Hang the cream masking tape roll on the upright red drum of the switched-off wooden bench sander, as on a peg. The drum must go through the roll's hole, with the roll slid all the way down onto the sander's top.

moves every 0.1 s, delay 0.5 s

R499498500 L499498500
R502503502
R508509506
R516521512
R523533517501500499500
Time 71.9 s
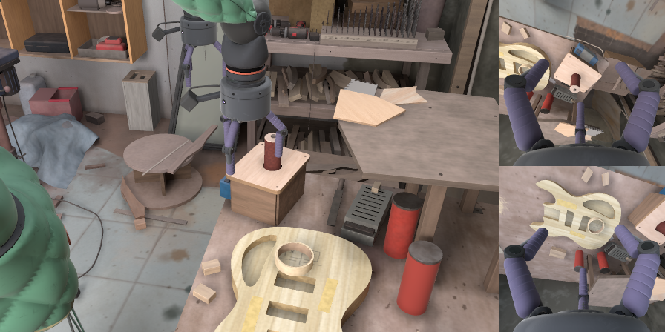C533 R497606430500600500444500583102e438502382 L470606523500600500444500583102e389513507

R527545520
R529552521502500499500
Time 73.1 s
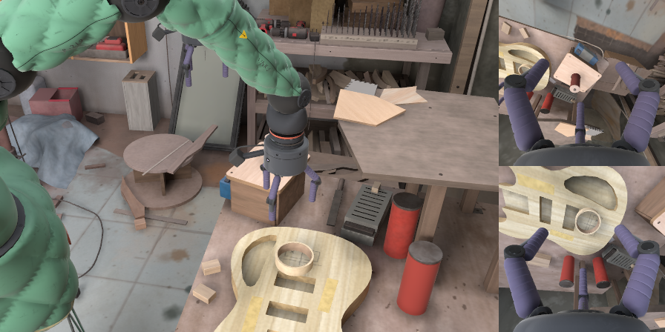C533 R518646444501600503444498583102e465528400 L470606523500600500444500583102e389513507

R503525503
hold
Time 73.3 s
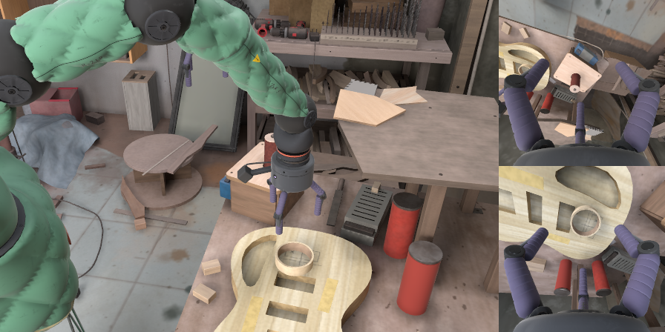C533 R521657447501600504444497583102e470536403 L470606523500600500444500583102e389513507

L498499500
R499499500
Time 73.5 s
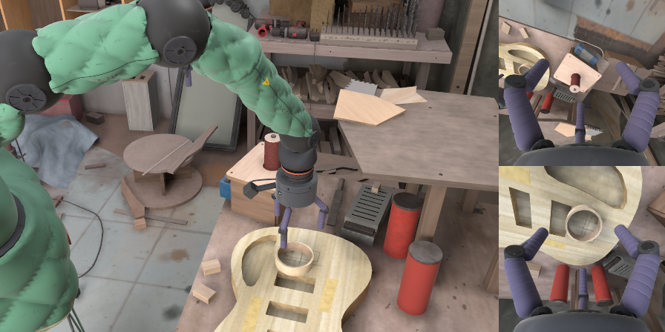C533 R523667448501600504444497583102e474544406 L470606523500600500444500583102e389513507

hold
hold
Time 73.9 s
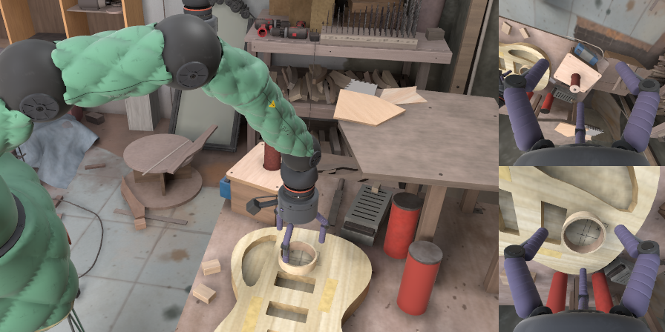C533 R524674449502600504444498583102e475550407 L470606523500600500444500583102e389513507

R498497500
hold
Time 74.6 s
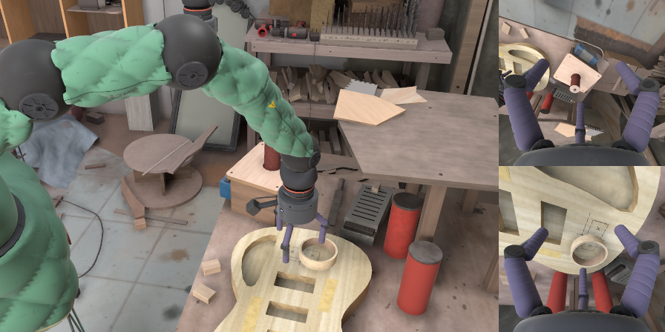C533 R524674449502600504444498583102e475549407 L470606523500600500444500583102e389513507

R531501511
R530505511
R526509510
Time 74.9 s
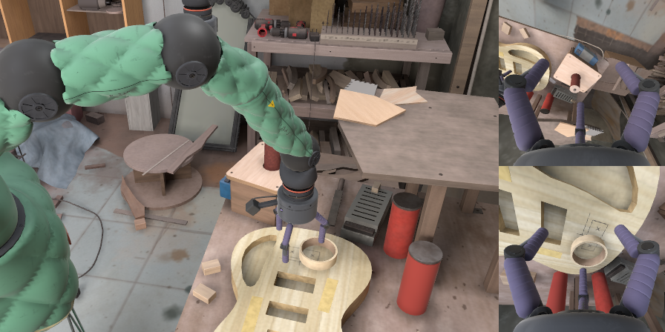C533 R524673449502600504444498583102e475550407 L470606523500600500444500583102e389513507

R516516506
R508521503
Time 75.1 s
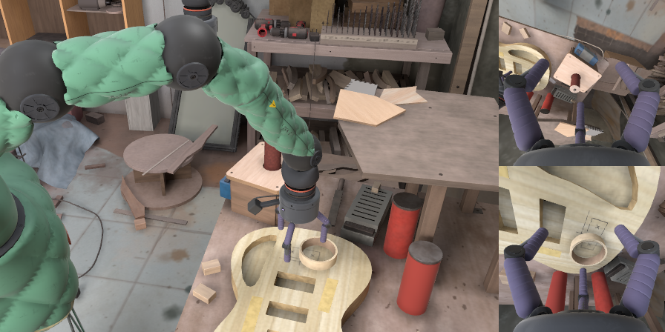C533 R527673450502600504444498583102e476552408 L470606523500600500444500583102e389513507

R502522501
R500519500
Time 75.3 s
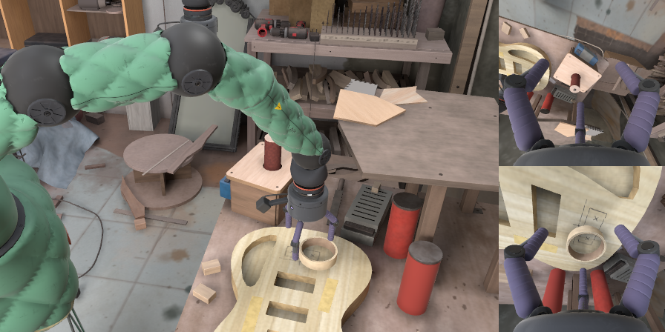C533 R533674452502600504444498583102e478556410 L470606523500600500444500583102e389513507

R499511500
hold
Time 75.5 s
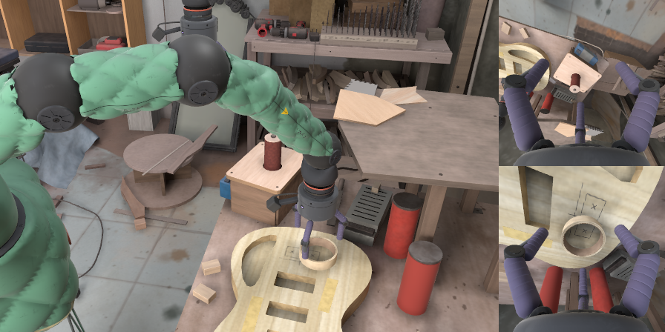C533 R537676453502600504444497583102e479561412 L470606523500600500444500583102e389513507

hold
R498499499500500499476
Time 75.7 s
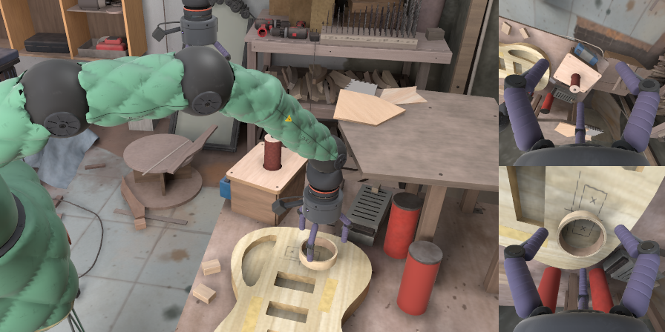C533 R538680454502600504444497583102e480565413 L470606523500600500444500583102e389513507

hold
hold
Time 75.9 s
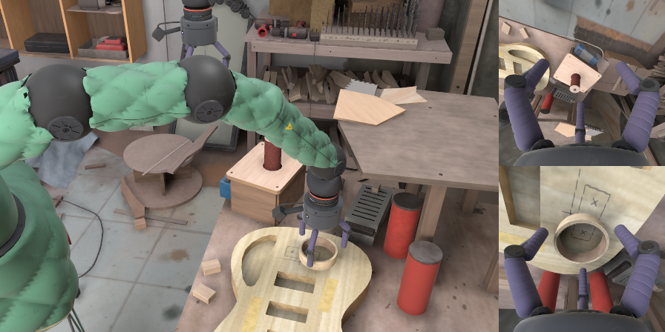C533 R538683454502600504444497583102e480567413 L470606523500600500444500583102e389513507

hold
hold
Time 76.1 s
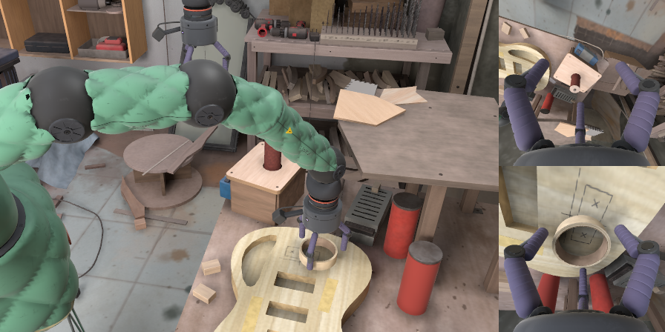C533 R538684454502600504444498583102e480567413 L470606523500600500444500583102e389513507

hold
hold
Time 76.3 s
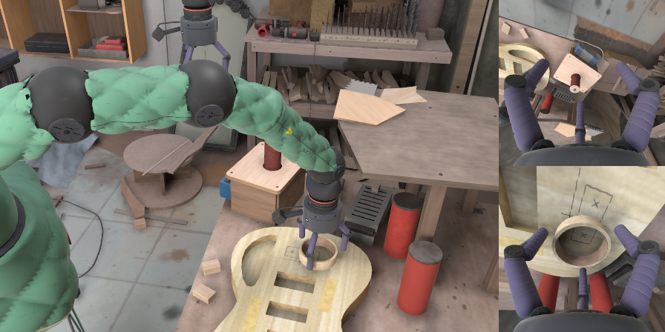C533 R538684454502600504444498583102e480567413 L470606523500600500444500583102e389513507

hold
R499498500500500500493
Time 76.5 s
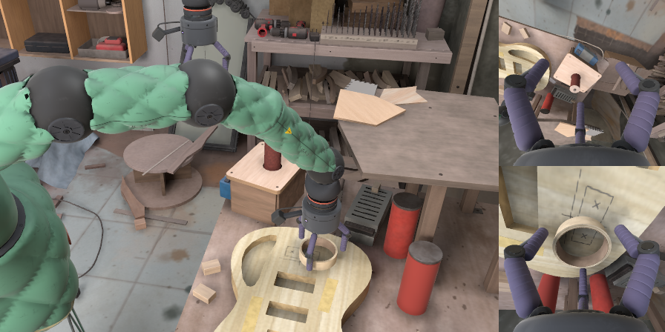C533 R538684454503600504444498583100e480567413 L470606523500600500444500583102e389513507

hold
hold
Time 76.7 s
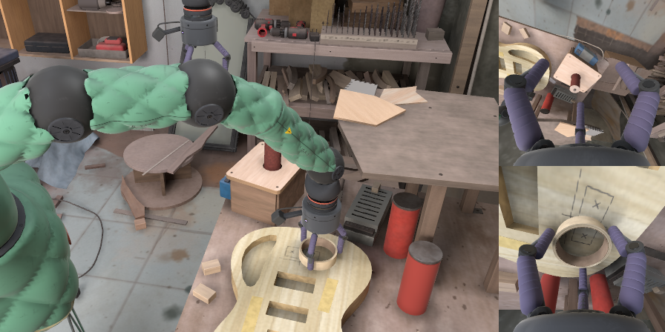C533 R538684454503600504444498583085e480567413 L470606523500600500444500583102e389513507

hold
hold
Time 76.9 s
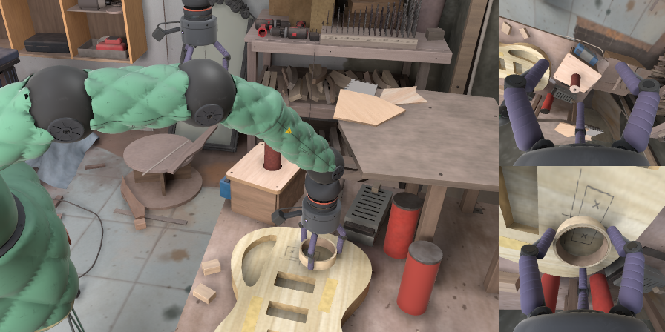C533 R538684454503600504444498583084e480567413 L470606523500600500444500583102e389513507

R497489501
R493479502
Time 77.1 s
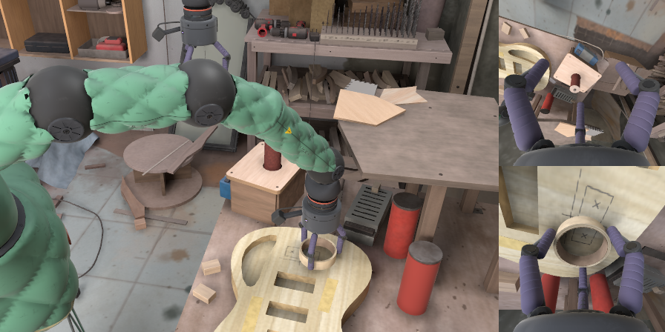C533 R538684454503600504444498583083e480567413 L470606523500600500444500583102e389513507

R489463505
R485451509
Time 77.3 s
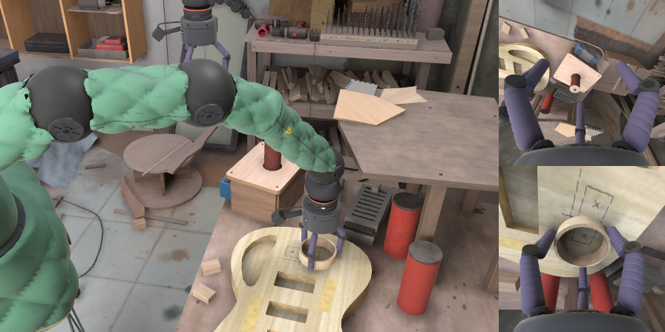C533 R538684454503600504444498583083e480567413 L470606523500600500444500583102e389513507

R483442516
R481438522
R480439529500500501500
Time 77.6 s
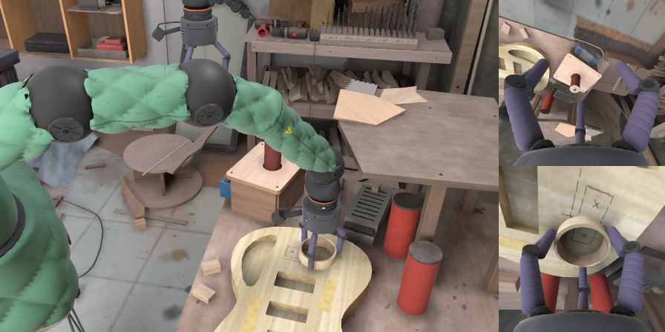C533 R538683454503600504444498583083e480565413 L470606523500600500444500583102e389513507

R481442535
R482446542
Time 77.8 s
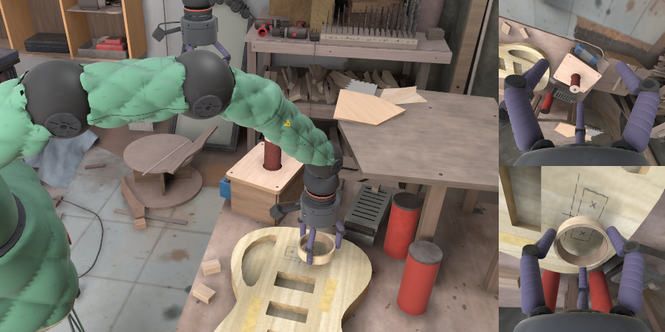C533 R536677454503600505444498583083e478558412 L470606523500600500444500583102e389513507

R482450547
R482456552
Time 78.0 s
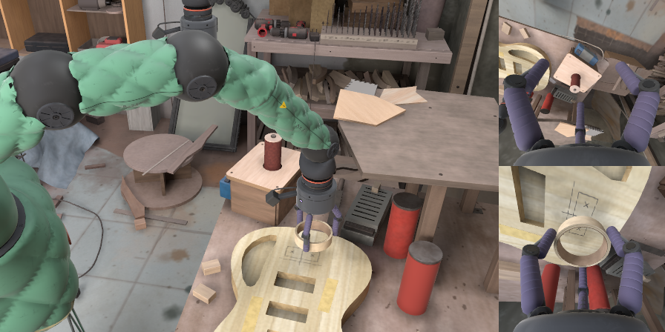C533 R534668457503600505444498583083e475551413 L470606523500600500444500583102e389513507

R482461556
R483468560
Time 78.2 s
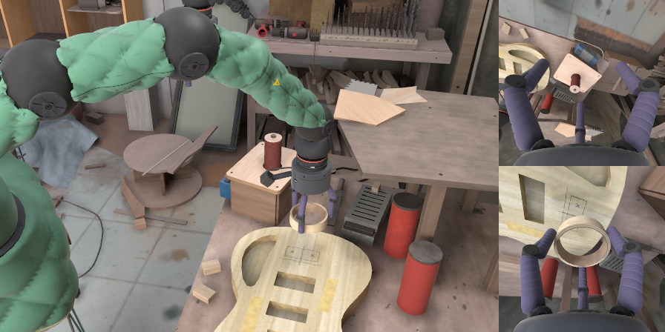C533 R531658462503600505444498583083e472544414 L470606523500600500444500583102e389513507

R482475563
R483483565
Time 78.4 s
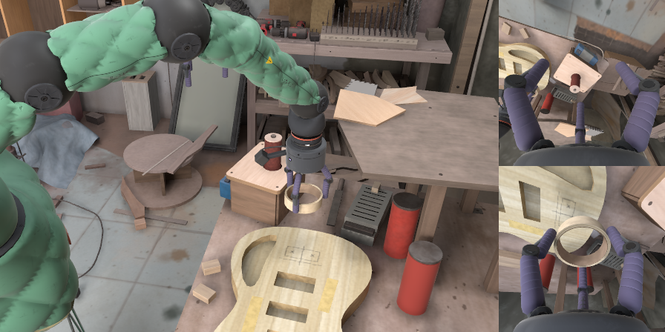C533 R528649469503600505444498583083e470540418 L470606523500600500444500583102e389513507

R483491565
R484499563
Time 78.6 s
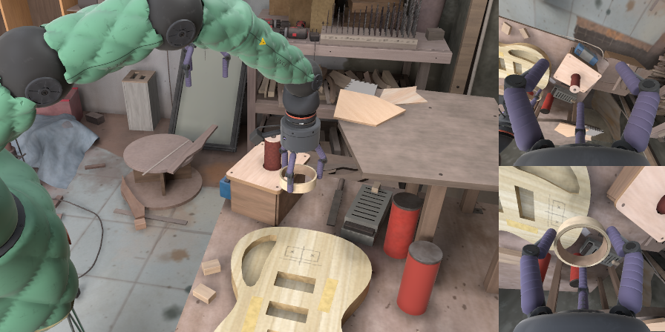C533 R525642478503600504444498583083e467539422 L470606523500600500444500583102e389513507

R485504558
R488507547
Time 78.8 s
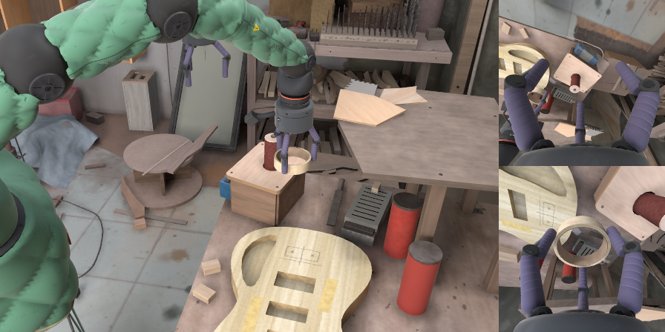C533 R523637488502600504444498583083e465540429 L470606523500600500444500583102e389513507

R491507534
R494504519
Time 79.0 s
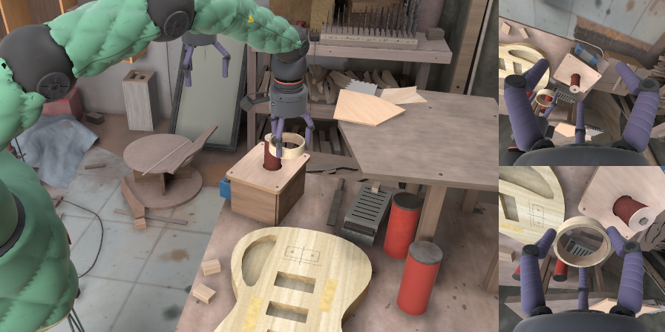C533 R520635498502600504444498583083e463544436 L470606524500600500444500583102e389513507

hold
hold
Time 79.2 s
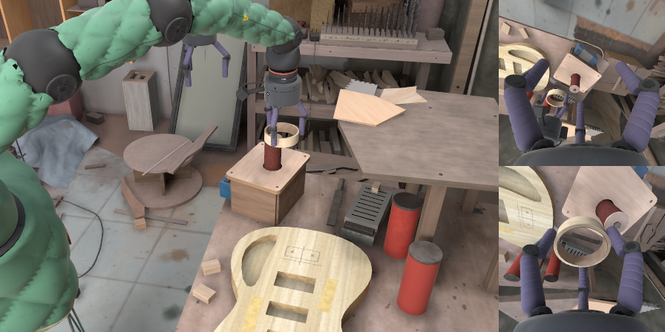C533 R518635509502600504444498583083e461550444 L470606524500600500444500583102e389513507

hold
hold
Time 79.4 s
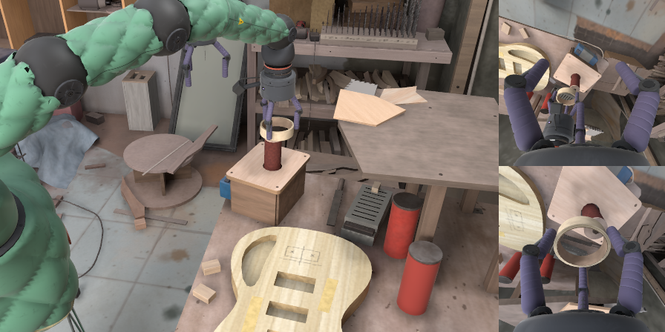C533 R516636517502600504444498583083e460555449 L470606524500600500444500583102e389513507

hold
hold
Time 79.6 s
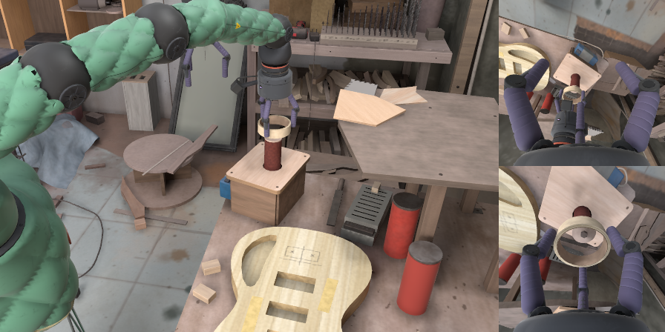C533 R515637520502600504444498583083e459557451 L470606524500600500444500583102e389513507

hold
R499499498
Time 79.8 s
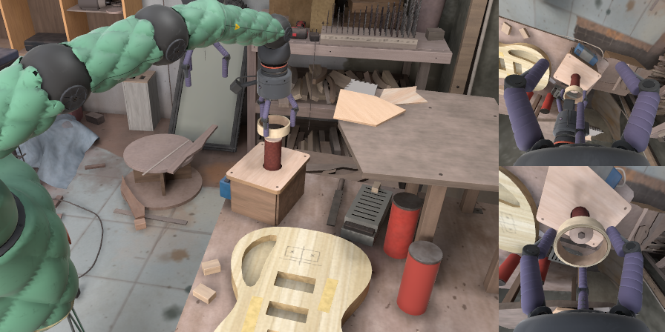C533 R515637521502600505444498583083e459557451 L470606524500600500444500583102e389513507

hold
hold
R499498498
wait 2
R500507499
R500517499
R500530499
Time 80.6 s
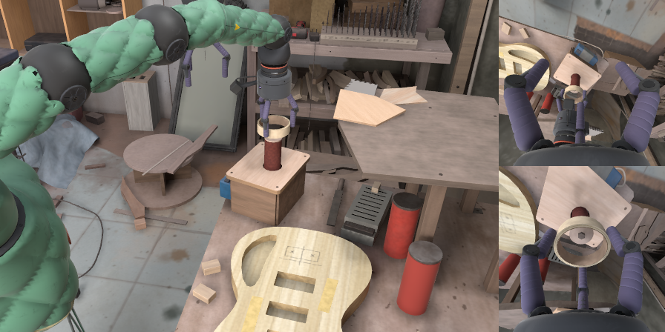C533 R515638520502600505444498583083e459557451 L470606524500600500444500583102e389513507

R500538499
R499544498
R499545498
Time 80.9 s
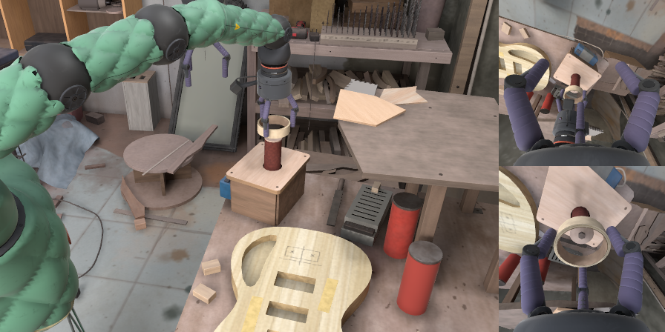C533 R515638520502600505444498583083e459557451 L470606524500600500444500583102e389513507

R499541498
R499534499
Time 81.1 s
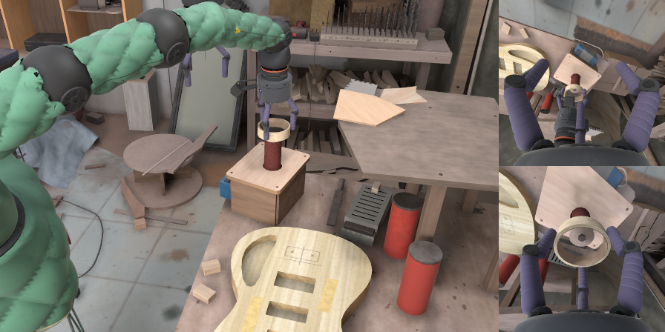C533 R515642521502600504444498583083e460560451 L470606524500600500444500583102e389513507

R499525499
R499516499
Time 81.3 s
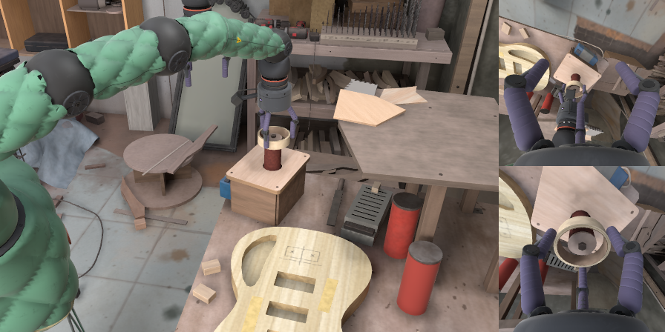C533 R515650520502600504444498583083e460565452 L470606524500600500444500583102e389513507

R498508499
R499502499
